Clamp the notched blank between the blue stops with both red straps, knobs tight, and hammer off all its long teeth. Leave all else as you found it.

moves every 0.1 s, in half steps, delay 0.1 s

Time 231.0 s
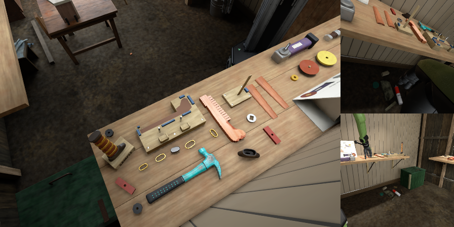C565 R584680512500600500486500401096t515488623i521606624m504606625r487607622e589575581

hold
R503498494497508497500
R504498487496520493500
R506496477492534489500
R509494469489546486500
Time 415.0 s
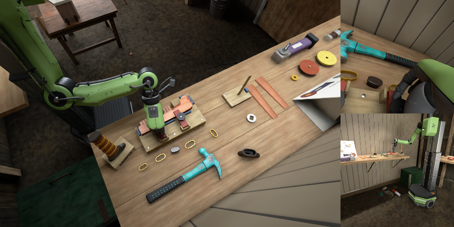C565 R489682319505600500508500400019t508523624i520568625m506545562r490543556e411636332

Rt499498499i499502500
Rt501493500i499506500m500499503r500499503
R503500501t505494501i498508500m500499507r500498506
R503500503500498500500t506497501i497505500m500499509r500497506
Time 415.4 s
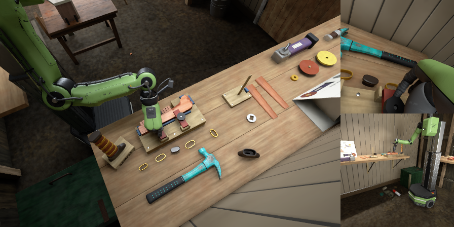C565 R488682319504600500507500400027t509517623i518575625m506544566r490542559e410636332

R503498501499482509500t505500501i498500500r500499506
R503498501496454527500i498499500m500500504r500500504
R504498500492432535500t502501500m500500503r500500503
R505500502489424532500t501501500r500500502
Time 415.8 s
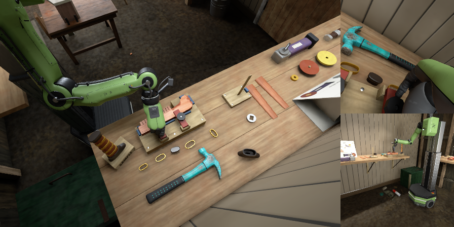C565 R488682319492600498528500404027t514517624i515575625m506543573r490540564e411636332

R503502503486422525500
R500502506483422522500
R500500506486438514500
R500500504492470507500
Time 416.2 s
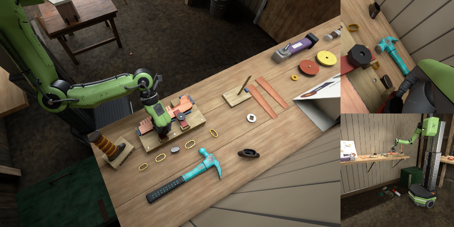C565 R489682319481595477577500436026t515518624i515575625m506543574r490540566e406635328

hold
R501500502500500500500
hold
R500500500500498500500t500508500i500492500
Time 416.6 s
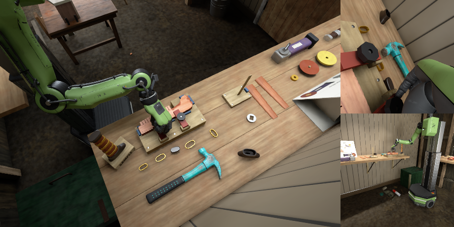C565 R489682319481595475579500439026t515518624i515575625m506543574r490540566e406635328

R501500502498492501500t500504500i500496500
R499502503498490501500t502518496i502482496m500500498r500500498
Rt503532489i504470489m500500497r500500497
R502500499503512497500t505542481i506461481m500500497r500500497
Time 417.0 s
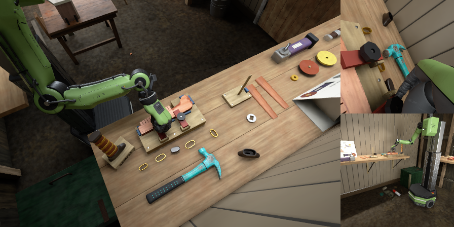C565 R488682320482595473582500443017t515524624i515569625m506543572r490540564e405635328

R501498497510536492500t505541482m500500497r500500497
R500498496515552488500t507543480i508460480m500500497r500500497
R500498494513560484500m500500497r500500497
R498498494513560484500m500500497r500500497
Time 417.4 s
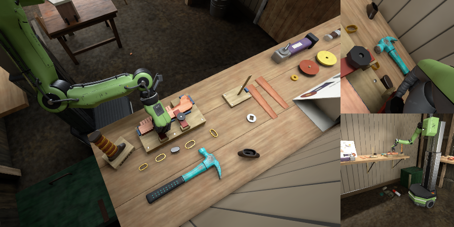C565 R489682319484598487561500420016t507525623i517567624m506543568r490540560e408635330

R494498496511560483500t515544479i505462481m500500497r500501497
R492496497508550486500
R493496498504528494500t523543480i504464482m500500497r500501498
hold
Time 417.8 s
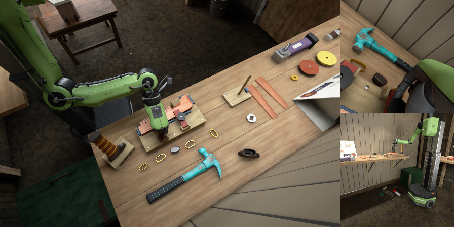C565 R490682319492600497534500406013t500526622i519565624m506543565r490542557e411635331

Rt527541481i503467484m500501498r500501499
R492498501501504502500
Rt528541482i502468485m500501499r500501499
Rt529540482i503469486
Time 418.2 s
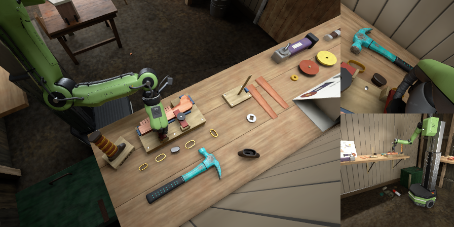C565 R490682319492600497534499406014t500526622i518565624m506544563r490542556e411635331

Rt516522495i500482494
Rt499500500i500499500r500499501
Rt499499500i500501500m500500501
Rt500498500i500502500
